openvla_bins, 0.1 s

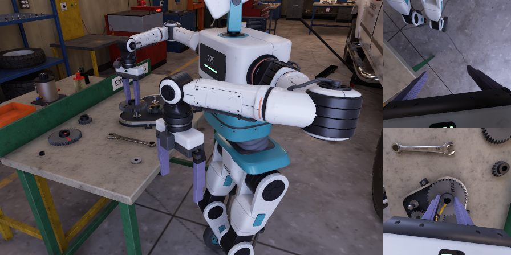R -273 -123 1297, 0 88 48, -86 -24 45, 42. L -29 143 722, 1 88 47, 64 35 -68, 128. Base. Camera 605, -1 -88 -47

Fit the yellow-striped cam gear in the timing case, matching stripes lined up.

129 126 131 128 134 131 64 128 128 128 128 128 128 255 128 128 128
